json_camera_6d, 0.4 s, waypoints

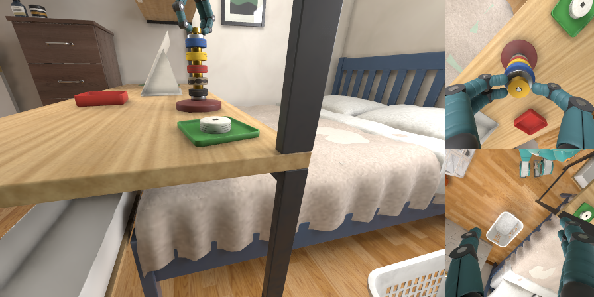R 270 -244 -81, 0 92 39, -83 -22 52, 126, tips 0 -75 146, 12 74 147, -12 74 147. L -73 -307 493, -1 92 39, -50 33 -80, 35, tips 0 26 129, 12 -25 131, -12 -26 130. Base. Head 34 23. Camera 107, 0 -92 -39
{"right": {"position": [0.270, -0.244, -0.081], "rotation": [-0.560, 0.321, -0.764, -0.829, -0.217, 0.516], "gripper": 0.126, "thumb": [0.000, -0.075, 0.146], "index": [0.012, 0.074, 0.147], "middle": [-0.012, 0.074, 0.147]}, "left": {"position": [-0.073, -0.307, 0.493], "rotation": [0.866, 0.199, -0.460, -0.501, 0.331, -0.800], "gripper": 0.035, "thumb": [0.000, 0.026, 0.129], "index": [0.012, -0.025, 0.131], "middle": [-0.012, -0.026, 0.130]}, "base": [0.000, 0.000, 0.000], "head": [0.594, 0.398]}

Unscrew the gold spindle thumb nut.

{"right": {"position": [0.270, -0.244, -0.081], "rotation": [-0.560, 0.321, -0.764, -0.829, -0.217, 0.516], "gripper": 0.126, "thumb": [0.000, -0.075, 0.146], "index": [0.012, 0.074, 0.147], "middle": [-0.012, 0.074, 0.147]}, "left": {"position": [-0.074, -0.307, 0.493], "rotation": [0.872, 0.197, -0.448, -0.489, 0.331, -0.807], "gripper": 0.030, "thumb": [0.000, 0.022, 0.129], "index": [0.012, -0.021, 0.131], "middle": [-0.012, -0.022, 0.130]}, "base": [0.000, 0.000, 0.000], "head": [0.592, 0.397]}
